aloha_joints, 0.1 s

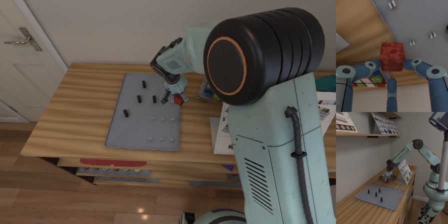R joints -33 37 93 -36 44 21, 533 241 126, 32 -23 -92, 78 62 11, 39, tips 0 -30 147, 26 16 147, -19 11 145. Torso joints 318. Base. Camera 39 221 698, 55 9 -83, 16 -99 0
[-0.579, 0.643, 1.618, -0.620, 0.767, 0.370, 0.28, 0.000, -0.030, 0.147, 0.026, 0.016, 0.147, -0.019, 0.011, 0.145, 0.318, 0.000, 0.000, 0.000]

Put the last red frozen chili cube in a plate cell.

[-0.491, 0.656, 1.589, -0.614, 0.735, 0.218, 0.18, 0.000, -0.026, 0.146, 0.023, 0.011, 0.146, -0.023, 0.013, 0.146, 0.318, 0.000, 0.000, 0.000]
